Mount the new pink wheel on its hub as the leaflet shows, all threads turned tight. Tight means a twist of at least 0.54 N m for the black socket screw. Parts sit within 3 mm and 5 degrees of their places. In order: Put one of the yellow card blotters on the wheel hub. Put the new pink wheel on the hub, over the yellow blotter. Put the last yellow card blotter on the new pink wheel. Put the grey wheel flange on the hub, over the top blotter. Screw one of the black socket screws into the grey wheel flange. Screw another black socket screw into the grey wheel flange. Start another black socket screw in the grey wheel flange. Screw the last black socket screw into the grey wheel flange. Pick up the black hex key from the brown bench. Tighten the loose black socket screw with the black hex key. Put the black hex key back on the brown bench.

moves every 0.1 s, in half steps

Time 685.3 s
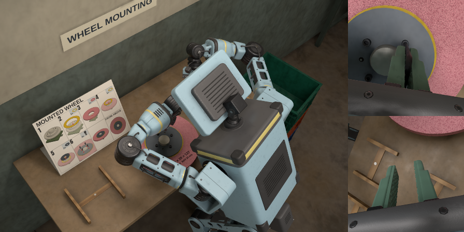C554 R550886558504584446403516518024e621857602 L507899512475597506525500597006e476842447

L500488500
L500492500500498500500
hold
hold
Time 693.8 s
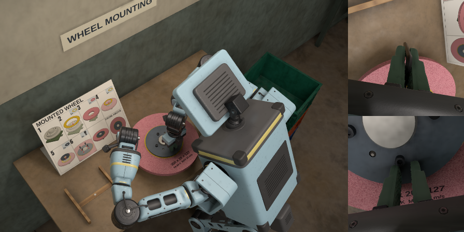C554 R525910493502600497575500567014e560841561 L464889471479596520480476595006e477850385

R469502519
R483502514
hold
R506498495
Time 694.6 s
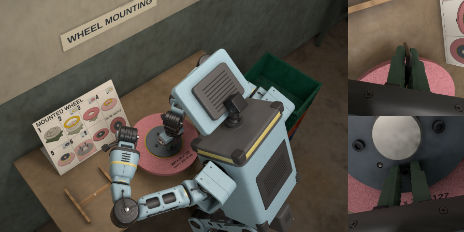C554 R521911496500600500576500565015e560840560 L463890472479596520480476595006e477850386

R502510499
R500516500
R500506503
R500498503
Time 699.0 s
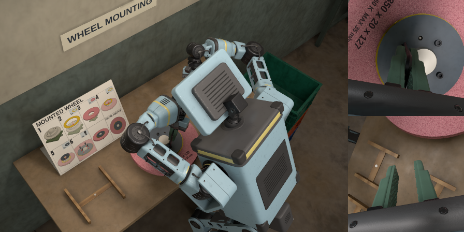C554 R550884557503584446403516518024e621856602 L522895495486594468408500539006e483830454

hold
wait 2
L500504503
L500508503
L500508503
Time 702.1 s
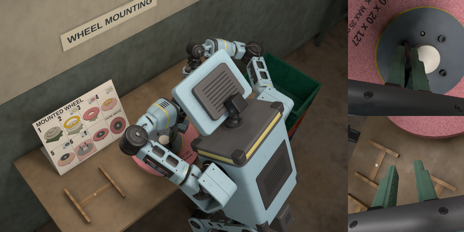C554 R550884557503584446403516519024e621856602 L522899496488596474408499540006e481832453

L499502498509500495500
L499502498
hold
hold
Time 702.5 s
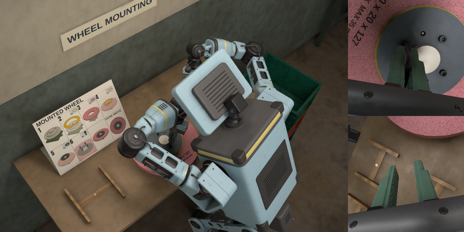C554 R550884557503584446403516519024e621856602 L522899496490597477408500540006e480833450

L500500500500508500500
L500502500500516500500
L503502500500520500500
L503502500500522500500
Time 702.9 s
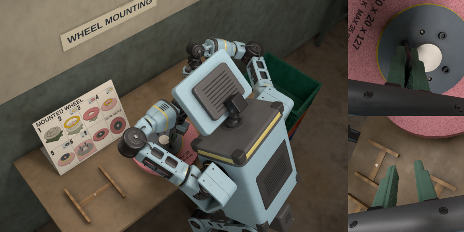C554 R550884557503584446403516519024e621856602 L522899496487597478413499550006e480833451

L502502499500524500500
L500502500500522500500
L500502500500518500500
L500502500500514500500
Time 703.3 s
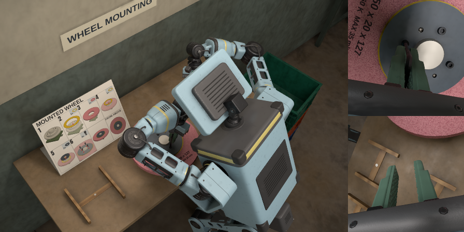C554 R550884557503584446403516519024e621856602 L522899496485597480420500560006e480833451

L502502499501512502500
L502502499501512502500
L500502500500512500500
L500502500500512500500
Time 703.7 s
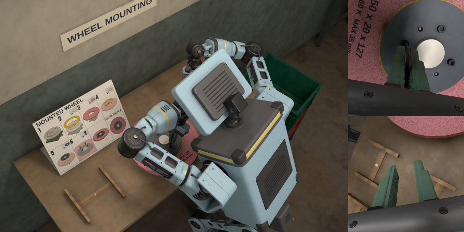C554 R550884557503584446403516519024e621856602 L522899496484597481422500563006e480834451

L500502500501512502500
L500502500501512502500
L500502500501512502500
L500500500500500500500
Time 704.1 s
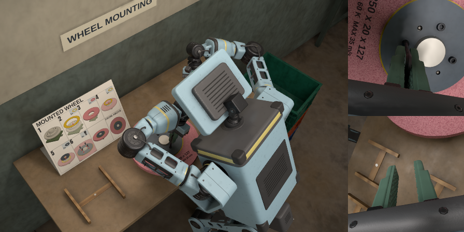C554 R550884557503584446403516519024e621856602 L522899496484597482425500567006e479834451

hold
hold
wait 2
L500500500500502500500
L500500500500494500500
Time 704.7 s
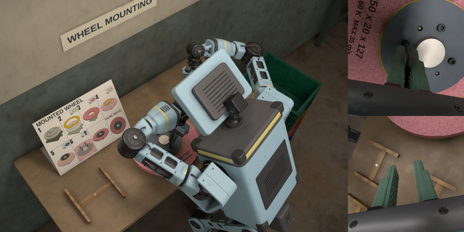C554 R550884557503584446403516519024e621856602 L522899496484597481424500565006e479834450

L500498500500486500500
L500496500500488500500
L500492500500494500500
L500488500
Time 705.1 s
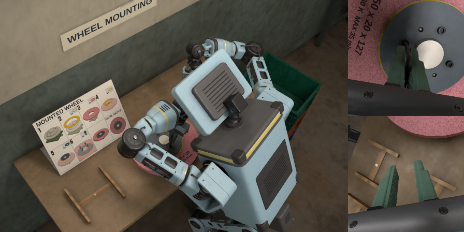C554 R550884557503584446403516519024e621856602 L522899496486597480419500559006e479834450

L500488500
L500492500
hold
hold
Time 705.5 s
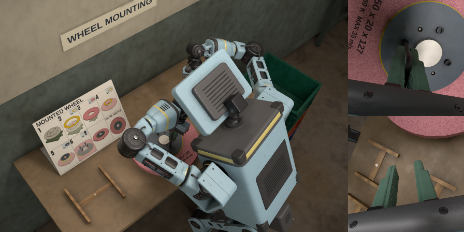C554 R550884557503584446403516519024e621856602 L522897496486597480419500559006e480833450

hold
R478504490 L498478504501504502500
R453510480 L495458510504508502500
R433514471 L491468521510518505500
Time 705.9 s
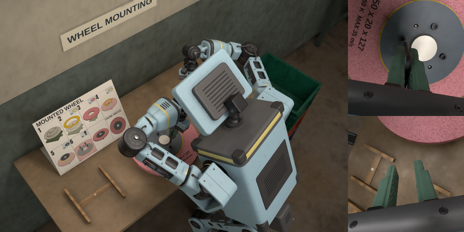C554 R543886554504584446403516518024e616857601 L522891497484597483422498563006e480831449

R420516466 L488492532515528508500
R415516463 L486504539518532508500
R415516463e416498470 L485506537519532507500e496502493
R416516464e420496466 L486506536519532507500e495500488
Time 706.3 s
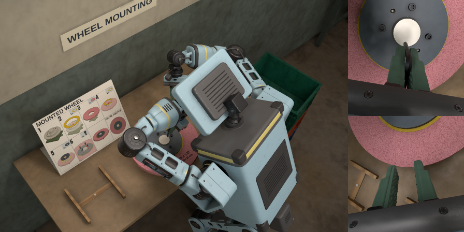C554 R525889547504584446403516518024e598858596 L519892505476597501439484578006e480830449

R422516467501498502500 L487504537519532507500
R441512474 L487504537520534504500
R459508483 L489504539520534504500
R479504491 L489504539520532504500
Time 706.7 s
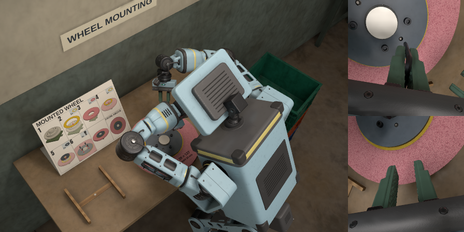C554 R513891541504584446403516517024e585858589 L516893514475594521461470587006e478833446

R495502497 L491504539520532501500
R500500500 L490502538520532499500
L490502538520532499500
L492504536520532499500
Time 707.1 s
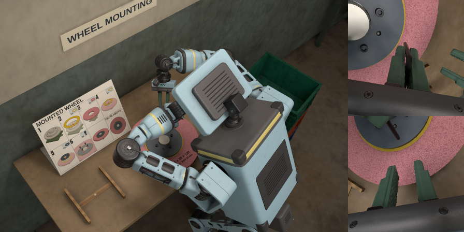C554 R513891541504584446403516518024e584858589 L514893522482590540482457589006e475838442

L492504536521532497500
L493502535521532497500e488524471
L493502535519530497500e490522477
L495502528514524498500
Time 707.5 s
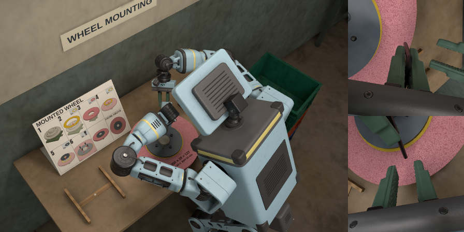C554 R513891541504584446403516518024e584858589 L512894528493584554500446584006e472844436

L497502518511516498500
L498500510507508499500
L498500501
hold
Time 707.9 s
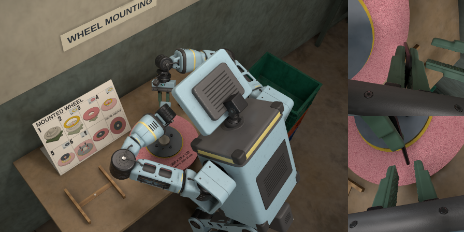C554 R513891541504584446403516518024e584858589 L512894531498581559506441581006e471847434

hold
R498516486
R499532472
R501536470
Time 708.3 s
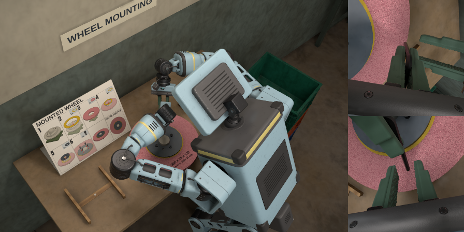C554 R513896538504584446403516517024e584860589 L512894531498581559506441581006e471847434

R502530477
R500516487
R499506496
R500500500
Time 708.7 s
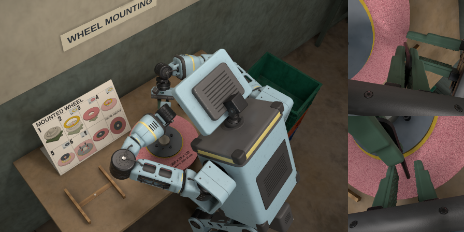C554 R513899535504584446403516518024e583862588 L512894531498581559506441581006e471847434

R500500500500500500476
R500500500
hold
hold
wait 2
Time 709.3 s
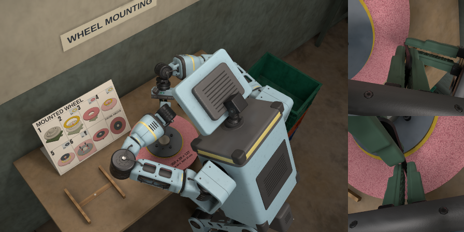C554 R513899535504584446403516518006e583862588 L512894531498581559506441581006e471847434

L501500502500500500520
hold
hold
hold
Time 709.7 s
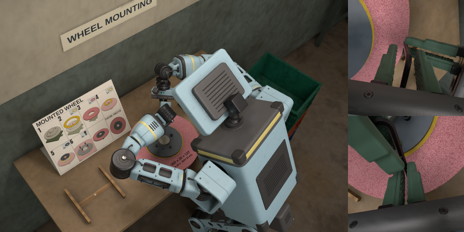C554 R513899535504584446403516518006e583862588 L512894531498581559506441581026e471847434

L496488490
L490466477
L479450457
L465446438
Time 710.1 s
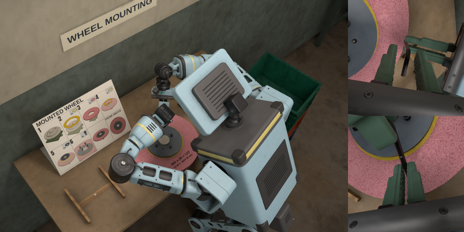C554 R513899535504584446403516518006e583862588 L509886524498581559506441581026e471844428

R505500512503496500500 L453456424
R513500536510490502500 L445472418e504500391
R521502564514482504500 L439484418e510510389
R527502583520476504500 L438488416e518516392
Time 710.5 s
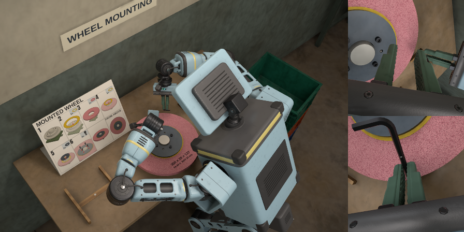C554 R516899545507588453401513509006e585860590 L496880506498581559506441581026e472844405

R529502591522472504500 L438488416e523522393
R529502594524470506500 L437488415e531520402
R529502594524470506500 L437488415e537518408
R530502596524472506500 L437488417
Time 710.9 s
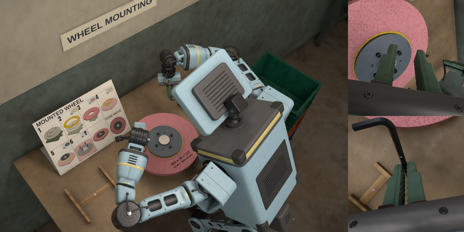C554 R522899565511595472401508489006e591857593 L483878488498581559506441581026e478848383

R530506596524472506500 L438488416
R527508596522472507500 L439490418
R526508597521472509500 L447490429
R527512596522472510500 L460492447
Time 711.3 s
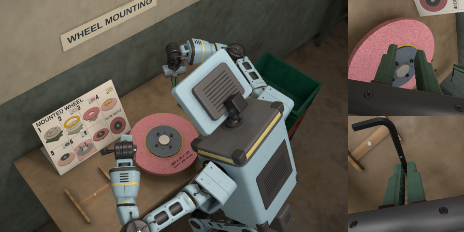C554 R528901586509599489405506470006e598855596 L471876471498581559506441581026e487853368

R527516596520472511500e546492516 L475494468
R525520597520470511500 L490498488
R524522595520470514500 L497502497499500498500
R524526593519472516500
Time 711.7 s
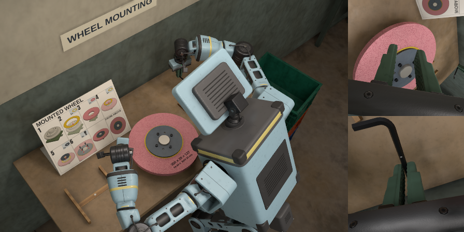C554 R534906607500600506413503450006e609855599 L469875468498581559505442581026e489853365

R524526593517472517500
R524528593516472515500
R523528591516472515500
R522528592517472517500
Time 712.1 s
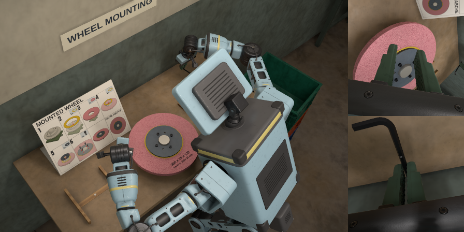C554 R539912627486598516425500433006e620859602 L469875468498581559505442581026e489853365

R522530590516472518500
R522530587516472518500
R519538571513476515500
R511550543508486509500
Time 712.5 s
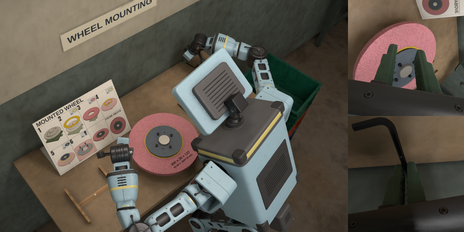C554 R543919644471593522439500421006e629863602 L469875468498581559505442581026e489853365

R506554519504494505500
R502550506
R501536502
R499518498
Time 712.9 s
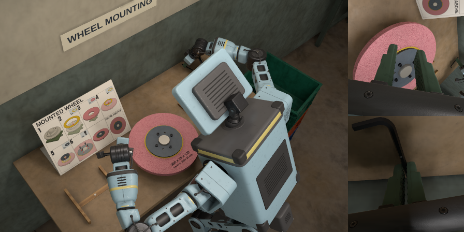C554 R543929646470593522440500420006e630868602 L469875468498581559505442581026e489853365

hold
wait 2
R502502499
R500504500
R500508500
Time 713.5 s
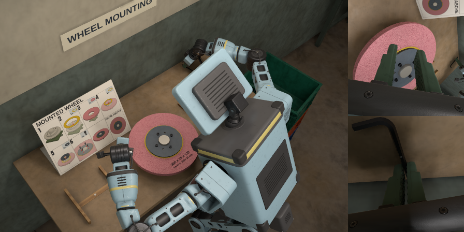C554 R543929645470593522440500420006e629868602 L469875468498581559505442581026e489853365

R499510498
R499510498
R499510498
R499508498
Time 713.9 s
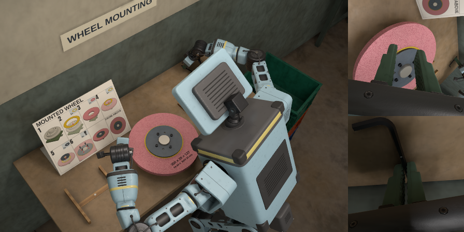C554 R543931645470593522440500420006e629869602 L469875468498581559505442581026e489853365

R500508500
R500508500
R499510498
R497510500
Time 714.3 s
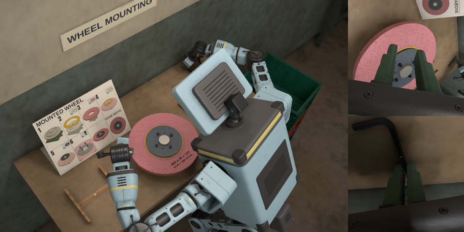C554 R543933645469593523440500420006e629869602 L469875468498581559506442581026e489853365

R500500500
hold
hold
hold
hold
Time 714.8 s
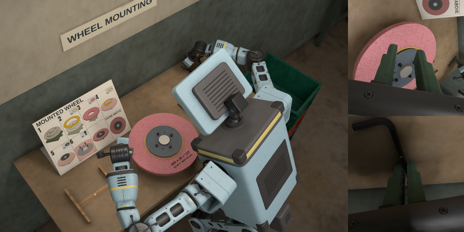C554 R543933645470593522440500420006e629869602 L469875468498581559505442581026e489853365

hold
R500500500500500497500
R500500500500500497516
hold
